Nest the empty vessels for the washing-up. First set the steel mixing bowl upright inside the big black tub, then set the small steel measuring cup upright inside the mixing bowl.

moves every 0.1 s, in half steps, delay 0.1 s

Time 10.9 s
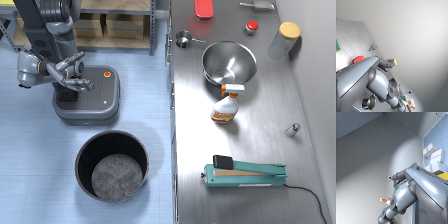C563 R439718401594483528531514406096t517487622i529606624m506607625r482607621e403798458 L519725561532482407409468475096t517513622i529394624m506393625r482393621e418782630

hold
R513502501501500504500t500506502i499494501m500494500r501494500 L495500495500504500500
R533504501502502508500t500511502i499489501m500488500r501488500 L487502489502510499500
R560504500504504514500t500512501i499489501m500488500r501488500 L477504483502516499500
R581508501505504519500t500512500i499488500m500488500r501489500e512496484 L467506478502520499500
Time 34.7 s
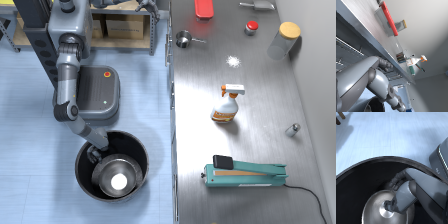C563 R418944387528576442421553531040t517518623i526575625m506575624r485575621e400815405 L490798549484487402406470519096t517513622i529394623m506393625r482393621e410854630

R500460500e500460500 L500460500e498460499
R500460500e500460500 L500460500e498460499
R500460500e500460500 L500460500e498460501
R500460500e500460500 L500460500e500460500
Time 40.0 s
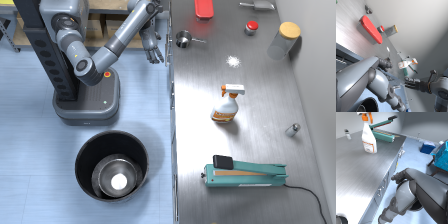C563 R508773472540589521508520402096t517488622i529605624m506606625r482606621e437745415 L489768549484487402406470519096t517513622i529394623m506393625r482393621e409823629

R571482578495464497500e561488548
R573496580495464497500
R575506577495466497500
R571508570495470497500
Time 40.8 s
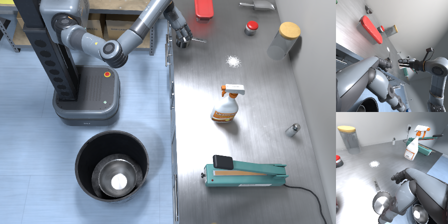C563 R535770502529591530550513414096t517488622i529605624m506606625r482606621e460742436 L490768549484487402406470519096t517513622i529394623m506393625r482393621e409823629

hold
hold
hold
R502520506
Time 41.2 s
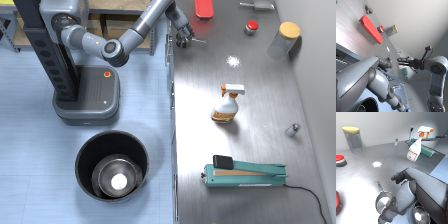C563 R536771503529591531552512415096t517488622i529605624m506606625r482606621e461743437 L489768549484487402406470519096t517513622i529394623m506393625r482393621e409823629

R503542512
R504558514
R504564514
R505560509
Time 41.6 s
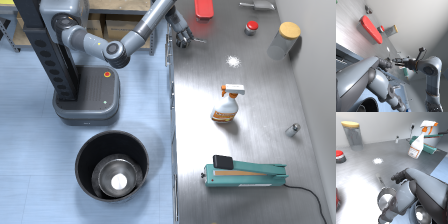C563 R537780505529591531552512415096t517488622i529605624m506606625r482606621e462746438 L490768549484487402406470519096t517513622i529394623m506393625r482393621e409823629

R503550503t500503501i500498501m500497500r500497500
R503542503
R501534504r500498500
R501518502
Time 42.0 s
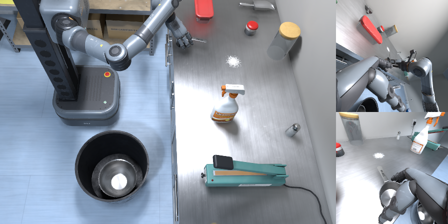C563 R538791506529591531552512415096t517490623i529603624m506604625r482603621e463750438 L490768549484487402406470519096t517513622i529394623m506393625r482393621e409823629

hold
hold
Rt500505500i500497500m500497500r500498500
Rt500510500i499491500m500492500r501492500
R500500500t500513500i499488500m500488500r501488500
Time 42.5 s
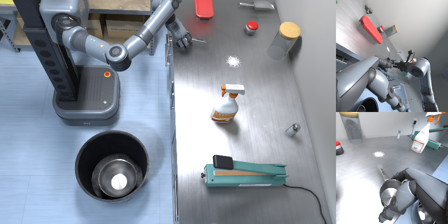C563 R538793506529591531552512415091t517494623i529601625m506602625r482602621e463751438 L490768549484487402406470519096t517513622i529394623m506393625r482393621e409823629

Rt500512500i499489500m500488500r501489500
Rt500506500i500495500m500489500r501490500
Rt500503500i500499500m500499500r500495500
Rt500514501i500495501m500498500
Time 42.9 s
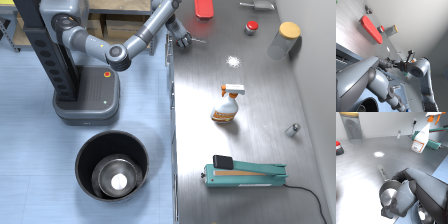C563 R538793506529591531552512415073t517502623i528590625m506592625r484588621e463751438 L490768549484487402406470519096t517513622i529394623m506393625r482393621e409823629

Rt501526499i499489500m500495499
R500496500t501533497i499484500m500490500
R500482500i499483500r500495500
R500464500i499482499m500488499
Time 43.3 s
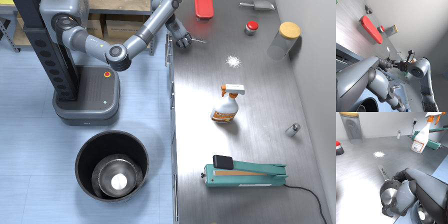C563 R538792507529591531552512415069t517506624i528590625m506595624r484588621e463751438 L490768549484487402406470519096t517513622i529394623m506393625r482393621e409823629

R498448501t503528497m500487499
R498442501
R500450500
R500464500
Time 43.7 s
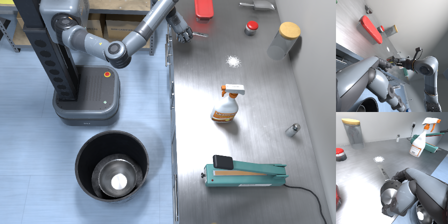C563 R538781507529591531552512415068t517507624i527589625m506594625r484587621e463747439 L489768549484487402406470519096t517513622i529394623m506393625r482393621e409823629

R500482500
R500494500
hold
hold
R487498481500504500500
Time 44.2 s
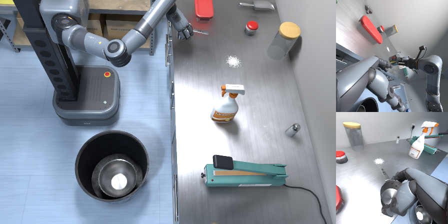C563 R538778507529591531552512415068t517507624i527589625m506594625r484587621e463745439 L490768549484487402406470519096t517513622i529394623m506393625r482393621e409823629

R471498462500506500500
R457496441500510500500
R445496426500514500500
R438496417500514500500
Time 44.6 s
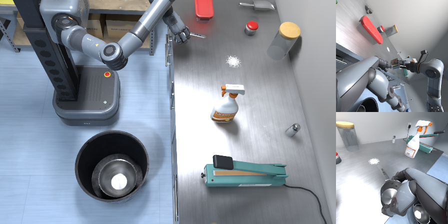C563 R534777501530591530549512414068t517507624i527589625m506594625r484587621e458745433 L490768549484487402406470519096t517513622i529394623m506393625r482393621e409823629

R435496414501514502500
R435496412501516502500
R435496412500516500500
R433496412498516501500
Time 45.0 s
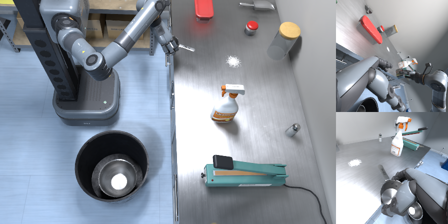C563 R518777480534590526537513408068t517507624i527589625m506594625r484587621e443743419 L490768549484487402406470519096t517513622i529394623m506393625r482393621e409823629

R433500412499516502500
R435508414501516502500
R437518413500516500500
R440528415498518501500
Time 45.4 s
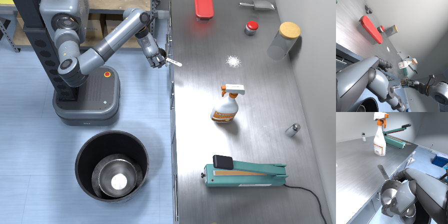C563 R504777461537590522526513404068t517507624i527589625m506594625r484587621e420739410 L490768549484487402406470519096t517513622i529394623m506393625r482393621e409823629

R443538418499518502500
R446552423501518502500
R450562429500518500500
R455570433500518500500
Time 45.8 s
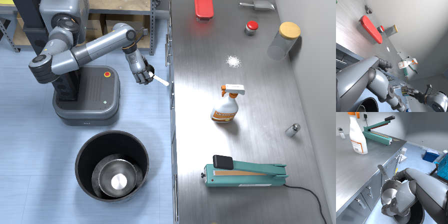C563 R491786443539590517513513402068t517507624i527589625m506594625r484587621e396734410 L489768549484487402406470519096t517513622i529394623m506393625r482393621e409823629

R461578438498516501500e458492511
R465586445498516501500
R466588449500516500500
R466590449501516502500
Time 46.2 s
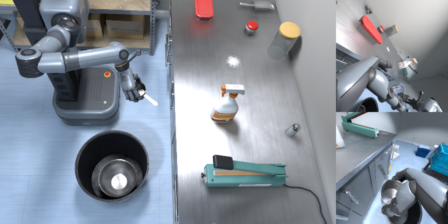C563 R482803429541590511500512401068t517507624i527589625m506594625r484587621e386731413 L489768549484487402406470519096t517513622i529394623m506393625r482393621e409823629

R466590451499516502500
R466588451498516501500
R464588450500516500500
R462588450500516500500
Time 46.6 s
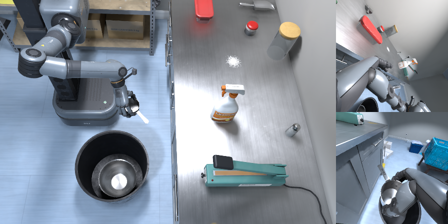C563 R475823418542591507488512401068t517507624i527589625m506594625r484587621e388731413 L490768549484487402406470519096t517513622i529394623m506393625r482393621e409823629

R462588452498516501500
R462588452498516501500
R462588452500516500500
R460586453500516500500
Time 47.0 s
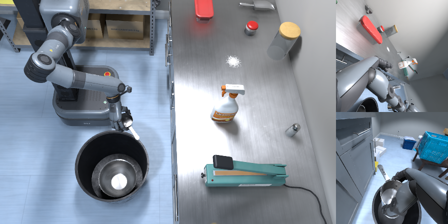C563 R467843407543591501477512404068t517507624i527589625m506594625r484587621e395735410 L490768549484487402406470519096t517513622i529394623m506393625r482393621e409823629

R460588453500516500500t501529497i499484500
R460586453498516501500
R458586453498516501500
R458586453500516500500
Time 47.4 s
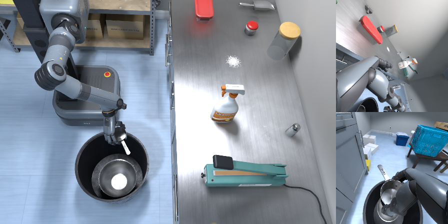C563 R458863396543590496465513407068t517507624i527589625m506594625r484587621e403743407 L489768549484487402406470519096t517513622i529394623m506393625r482393621e409823629

R460586453500516500500
R461578457500514500500e536554496
R467568461499512502500e531550498
R478550473498510501500e523540500
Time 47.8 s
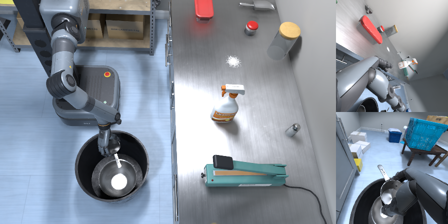C563 R449882385542590492455513412068t517507624i527589625m506594625r484587621e411755405 L489768549484487402406470519096t517513622i529394623m506393625r482393621e409823629

R481536482500508500500
R492516492
R495502497
hold
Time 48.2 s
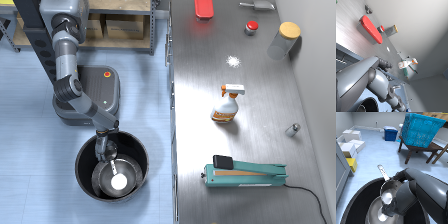C563 R445890381541590489450513414068t517507624i527589625m506594625r484587621e414762405 L490768549484487402406470519096t517513622i529394623m506393625r482393621e409823629

hold
R500502500 L500502500
R500506500e500508500 L500508500e500506500
R500514500e498516501 L500516500e500516500
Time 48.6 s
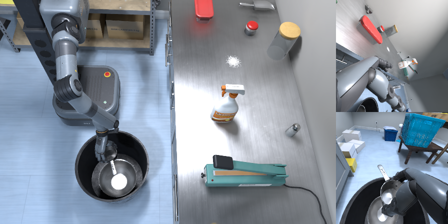C563 R445891381541590489450513414068t517507624i527589625m506594625r484587621e414762405 L490769549484487402406470519096t517513622i529394623m506393625r482393621e409823629

R500522500e498522501 L500522500e502524499
R500528500e500530500 L500528500e502530499
R500536500e500536500 L500536500e500536500
R500544500e502544499 L500544500e498542499
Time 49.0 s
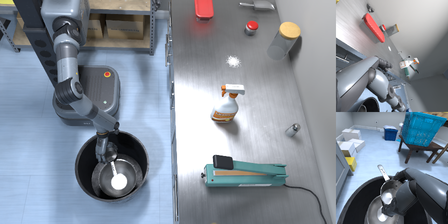C563 R445896381541590489450513414068t517507624i527589625m506594625r484587621e414767405 L490775549484487402406470519096t517513622i529394623m506393625r482393621e409828629

R500548500e504548501 L500550500e493544498
R500546500e502546499 L500548500e496542499
R500542500e500544500 L500542500e498542499
R500540500e500540500 L499540502e500540500
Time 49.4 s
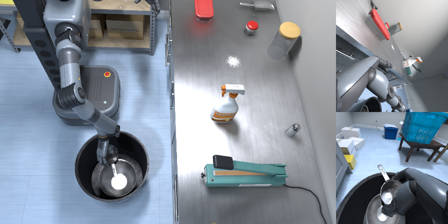C563 R445907381541590489450513414068t517507624i527589625m506594625r484587621e415777405 L490785549484487402406470519096t517513622i529394623m506393625r482393621e407838629

R501540502e500540500 L501540502e500540500
R501536502e498538501 L500538500e502538501
R500536500e500538500 L500538500e500540500
R500538500e500538500 L498538501e500540500
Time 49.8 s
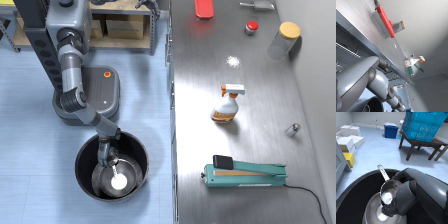C563 R445916381541590489450513414068t517507624i527589625m506594625r484587621e415786405 L490794549484487402406470519096t517513622i529394623m506393625r482393621e407846629

R500540500e500540500 L500540500e500540500
R500538500e500540500 L500540500e501540502
R500540500e500542500 L500542500e500542500
R500540500e500542500 L500540500e502542499
